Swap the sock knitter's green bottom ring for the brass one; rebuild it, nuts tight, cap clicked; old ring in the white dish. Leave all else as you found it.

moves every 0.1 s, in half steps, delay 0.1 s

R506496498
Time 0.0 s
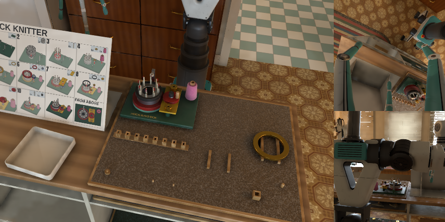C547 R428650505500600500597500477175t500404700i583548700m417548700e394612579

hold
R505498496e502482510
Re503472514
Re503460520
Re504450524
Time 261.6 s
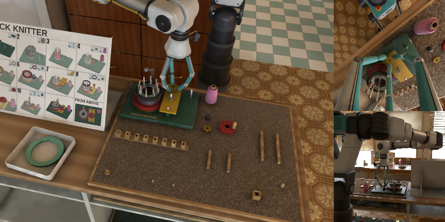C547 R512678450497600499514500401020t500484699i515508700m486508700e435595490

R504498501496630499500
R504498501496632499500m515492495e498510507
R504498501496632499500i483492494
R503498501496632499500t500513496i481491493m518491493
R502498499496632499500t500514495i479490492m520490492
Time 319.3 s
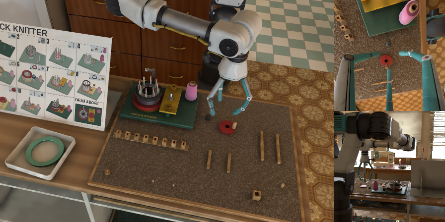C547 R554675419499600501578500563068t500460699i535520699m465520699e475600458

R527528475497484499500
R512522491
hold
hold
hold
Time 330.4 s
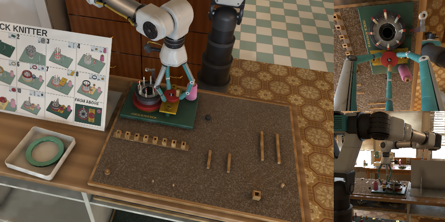C547 R510676437501600500571499570050t500469699i527516699m473515699e437596488

R503504501
R503504501
R503504501
R503504501
R503504503
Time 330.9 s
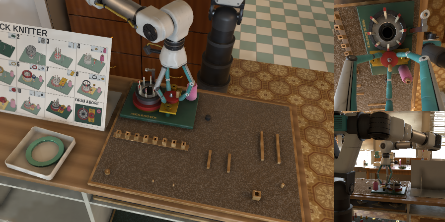C547 R510678437501600500571499570050t500469699i527516699m473515699e437597489

R503504503502500499500
R503504501
R503504501
hold
R503506501
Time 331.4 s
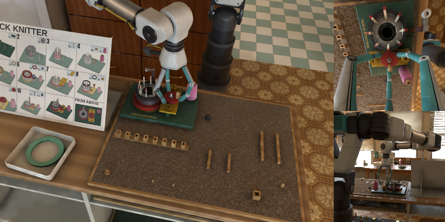C547 R510679437502600501571498570050t500469699i527516699m473515699e437597488

hold
R503504501
hold
hold
R503502501
R503498501
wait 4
R503498501t500507498i489494497m511494497
Rt500501500i498499500m502499500
R503496501t500499500i501500500m499500500
R503494501t500499500i501501500m499501500
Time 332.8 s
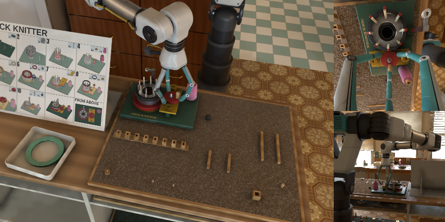C547 R510678437502600501571498570052t500468699i528516700m472516699e437597488

R503486501t500498500i501501500m498501500
R503474501t500498500i502501500m498501500
R503460501t500494500i505503500m494503500
R501452502i505503500m495503500
R503456501
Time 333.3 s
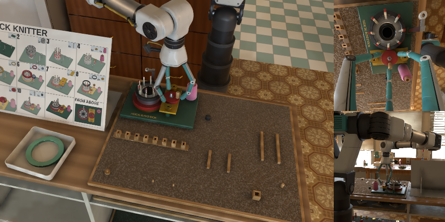C547 R510675437502600501571498570059t500464699i531518700m469518699e437596488

R503466503t500498501
R503480501
hold
hold
hold
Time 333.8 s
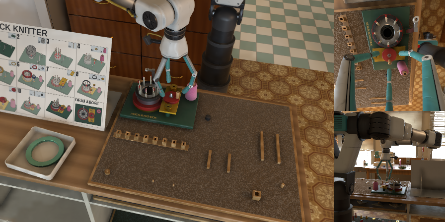C547 R510669437502600501571498570067t500459700i535520700m465520699e437594488

R518500496500510500500t500503500i498499500m502499500
R536506489500520500500t500509500i493496500m507496500
R566514478499536503500t500512500i490494500m510494500
R593520468499550503500t500501500i499499500m501500500
R612524462499564503500t500506499i493496499m507496499
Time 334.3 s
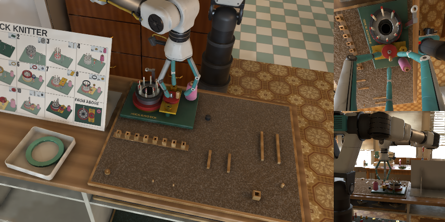C547 R515670435502600501578498562052t500468700i528516700m472516699e440595484

R620528461499568503500t500504500i497499500m502499500
R610536464499562503500t500505500i496498500m504498500e586528432
R592544471498552501500t500503499i496498499m504498499e573528450
R559546481498534501500t500509498i489493497m512493497
R531542493498518501500t500501500i499499500m501500500
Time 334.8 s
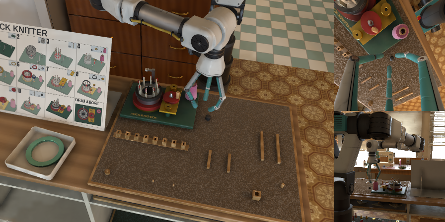C547 R538677427500600501598500521040t500474699i523513699m477513699e459601467

R513528500t500497501i504502501
R504512501m494503502
hold
hold
hold
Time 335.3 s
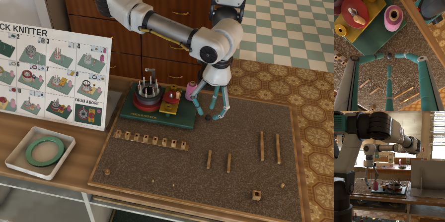C547 R542683425499600500599501513039t500474699i523513699m477513699e463604465

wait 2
R501512504t500504500i497498500m504498500
R501526504
R499536504t500505500i497498500m504498500
R501534502499500498500t500504500i497498501m504498500
R503522501t500504500i497499501m504498500
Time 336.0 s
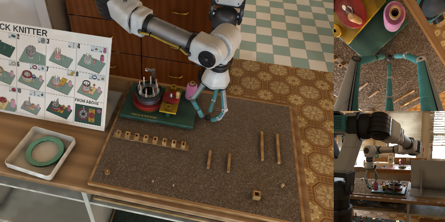C547 R541689426500600500599500513028t500480699i519510699m482510699e463607466

Rt500504500i496498500m504498500
Rt500504500i495497500m504498500
Rt500504500i495497500m504498500
Rt500504500i496498500m504498500
Rt500504500i495497500m504497500
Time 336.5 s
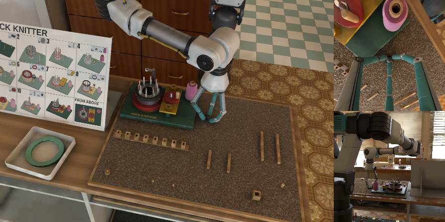C547 R541690426500600500599500513016t500486699i514508700m488507699e463608467

Rt500501500i498499499m501499500
R501500502t500505498i491495497m507495497
Rt500511495i484491493m514491493
R501496502t500515494i480489491m519489491
R501482502
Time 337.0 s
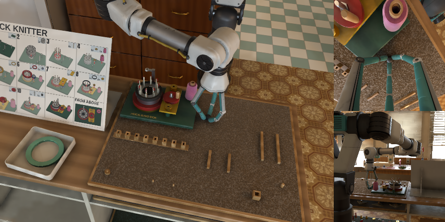C547 R541690426500600500599500513012t500489698i512507699m490505699e463608467

R499464503t500513496
R484438508i481488492m518491493
R463420516
R434418524
R412426534
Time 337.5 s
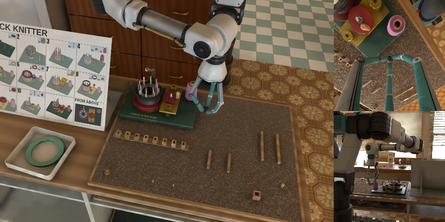C547 R535677428500600499599500513011t500489698i512507699m490506699e456602469

R397434538
R393442539
R401464538
R416486533e439482571
R444512522e459494551
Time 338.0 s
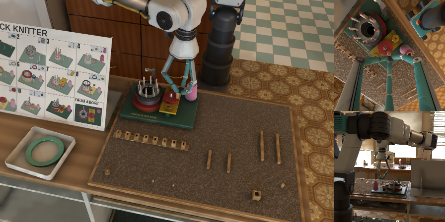C547 R515667435501600499599499513011t500489698i512506699m490506699e441596482

R474524511
R495522504
hold
R503502501i480489492m518492493
hold
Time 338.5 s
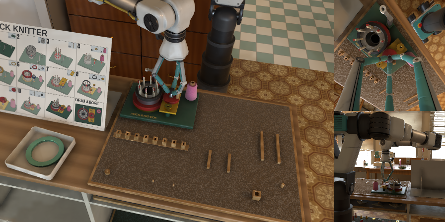C547 R509671437501600500599499513011t500489698i512506699m490506699e437596488

hold
hold
hold
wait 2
Rt500512496i479490491m517490493
R502498499
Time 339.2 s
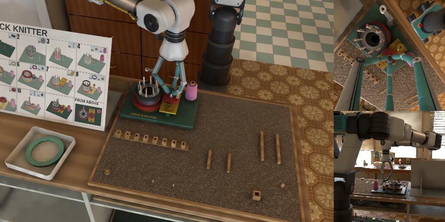C547 R509671437500600500599500513011t500489698i513507700m491506699e437596488

R501500497
R502502499
R503504501
R503506501
R503508501
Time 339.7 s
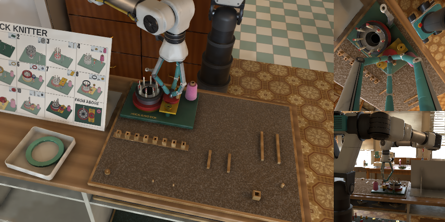C547 R509672437500600500599500513011t500489698i512507700m491506699e437596488

R503508501
R503508501
R503508501
R503510501
R503510501
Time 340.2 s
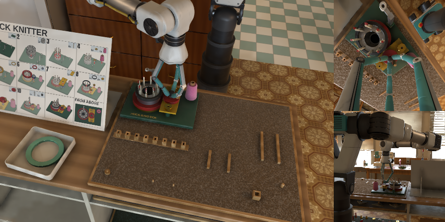C547 R509674437500600500599500513011t500489698i513507699m491506699e437597488

hold
R503504501
Ri479490491m518492493
R503498501
hold
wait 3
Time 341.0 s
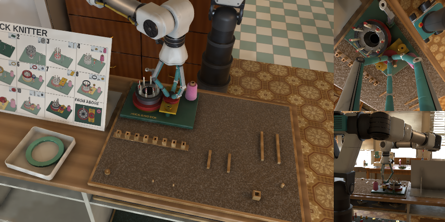C547 R509675437500600500599500513011t500489698i513507699m491506699e437598488

hold
R503502501
R503506501
R503508501
R503510501
R503512501
hold
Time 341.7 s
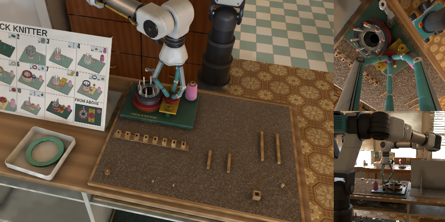C547 R509675437500600500599500513011t500489698i513507699m491506699e437598488

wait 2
R503504501
R503498501
R503494501
R503490501
hold
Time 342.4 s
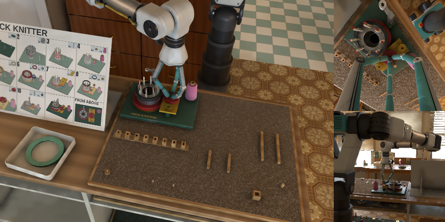C547 R509675437500600500599500513011t500489698i513507699m491506699e437598488

hold
R503492501
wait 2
R503492501t500506498i489495496m509495497
R503490501t500499500i499500500m500499500
Ri501500500m499500500
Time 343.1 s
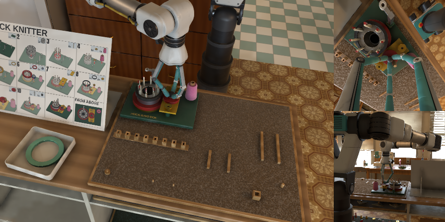C547 R509675437500600500599500513012t500489699i513507699m491507699e437598489

R503488501t500499500i501501500m499501500
R503478501t500499499i501501499m499501499
R501468504501496502500t500498499i501501499m498501499
R498458507501476502500t500498500m498501500
R493454515500450500500t500497501i500501500m496502501
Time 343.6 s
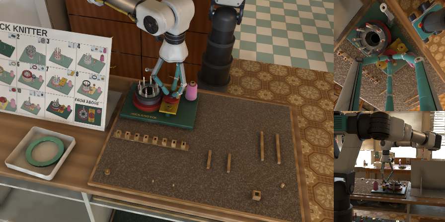C547 R509671437500600500599500515019t500485698i516509699m488508699e437595488

R487462524502420499500t500497501i499500500m497501501
R483474530500398500500
R480484533500384500500m499500500
R480486533500376500500m499500500e478482534
R479486535501374502500e475480537
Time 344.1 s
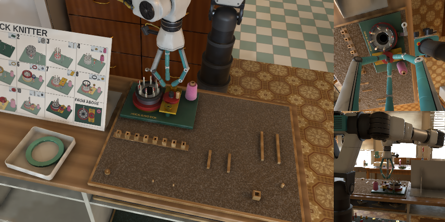C547 R506664442500600500568500574023t500482699i516509699m485509700e433592494

R481484535501372502500e477482536
R479484535500372500500e478486540
R481486535502372499500t500499500e478488540
R479486535502374499500
R481486535500374500500
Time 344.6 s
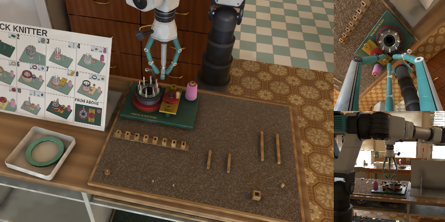C547 R501662449500600500487500599023t500482699i516509699m484509700e429589500

R480486533500372500500
R480486533500374500500
R481490530500386500500
R484498527500402500500e488494536
R490512521501434502500e489498528
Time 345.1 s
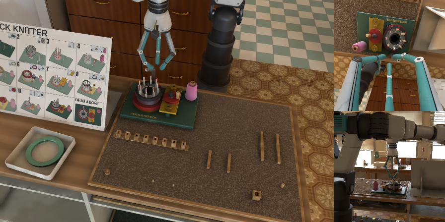C547 R496659456500600500409500541024t500481699i516509699m484509700e425587510

R496522512501462502500e494502517
R499520504
hold
hold
R503498501500500500500
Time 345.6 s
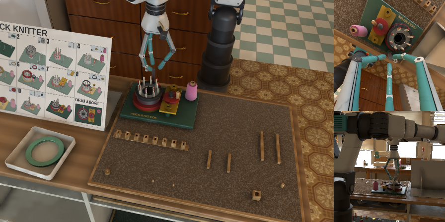C547 R494663458499600500402499518024t500481699i516509699m484509700e424587511

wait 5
R503508503
R503518503
R503532503
R504538501
R504536501499500498500
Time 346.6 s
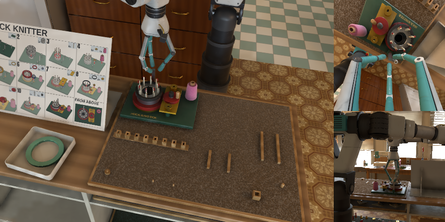C547 R494666459499600500402499518024t500481699i516509699m484509700e424588511

R503528501
hold
R503506503
hold
hold
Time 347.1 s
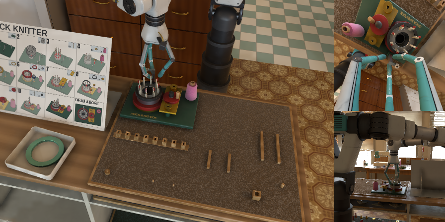C547 R494672459500600500402500518024t500481699i516509699m484509700e424591511

hold
Rt500502500i499499500m503498500
Rt500504500i497498500m504497500
Rt500504500m504497500
Rt500504500i497498500m505498500
Rt500504500i497498500m505498500
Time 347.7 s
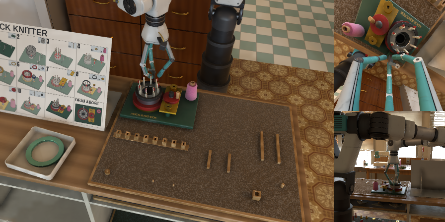C547 R495672459500600500402500518015t500486699i513507699m489506700e424591511

Rt500504501i497498501m505498500
Rt500504500i500501500m500500499
Rt500505500
Rt500505500
Rt500505500
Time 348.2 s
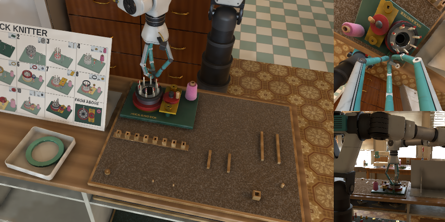C547 R495672459500600500402500518009t500493699i512507699m490505699e424591511

Rt500501499i497498499m502499499
Rt500504497i492495497m508496497
Rt500508496i487492495m513493495
Ri487493495m513493495
hold
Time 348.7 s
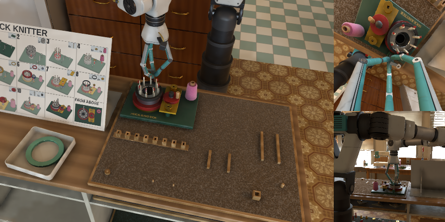C547 R495672459500600500402500518003t500497698i511506699m492504698e424591511

hold
R503486501
R503476501i487494495
R503466501
R503464501500498500500
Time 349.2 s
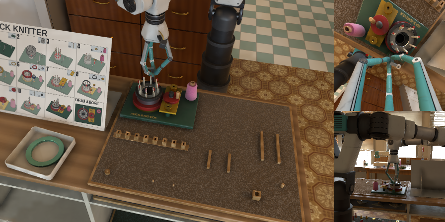C547 R495669459500600500402500518003t500497698i510506699m492503698e424590512

R503468501500486500500
R501476502501470502500
R501486504499444503500
R501492504496418501500e496490512
R501496504496396501500m512496495e495492515
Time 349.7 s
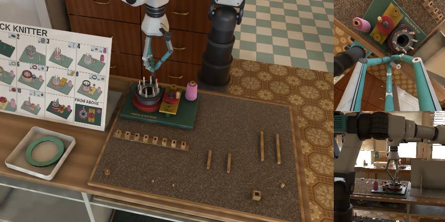C547 R494664459500600500400500496003t500497698i510506699m492503698e424588511

R499496504495386504500
R500498506495380504500
R502498506496380506500
R502498506498388505500e495492515
R501498504498400505500
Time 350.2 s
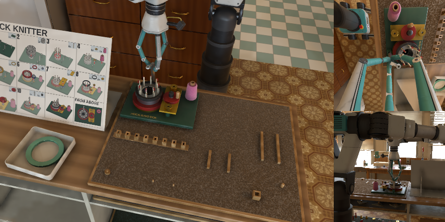C547 R494664459499600495446495416003t500497698i510506699m492504698e423587514

R501498502498424505500
R501500504499448504500
R501500504499472503500
hold
R503498501500496500500
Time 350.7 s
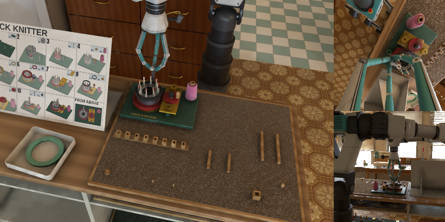C547 R494665460498600494481493402003t500497698i510506699m492504698e423586515

hold
hold
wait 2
R503498503
R502498506499502496500
R503500508
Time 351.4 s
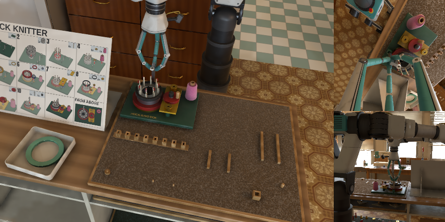C547 R494665460499600494482494402003t500497698i510506699m492504698e423586515

R503502508t500506498m513496495
R503504503499500498500
R503508501
R503508501
R503510501
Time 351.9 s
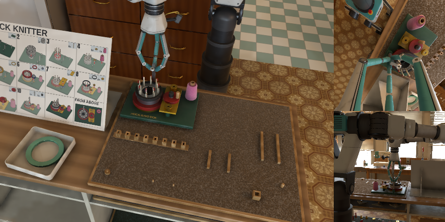C547 R494666460501600493481494402003t500497698i511506699m492504698e422587517

R503510501
R503510501
R503510501
R503512501
R503512501
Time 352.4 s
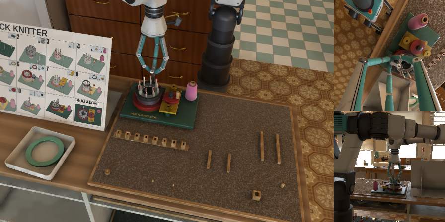C547 R494669460501600493481494402003t500497698i511506699m492504698e422588517

R503510501i486495495
R503510501
R503510501
R503508503
R503504503
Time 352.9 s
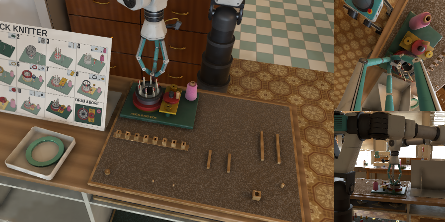C547 R494672460501600493481494402003t500497698i510506699m492504698e422589517

hold
hold
R503498501t500504499i489495496m510497497
Rt500501500i496498499m504499499
R503496501t500499500i501500500m499500500
R503494501t500499500i501501500m499501500
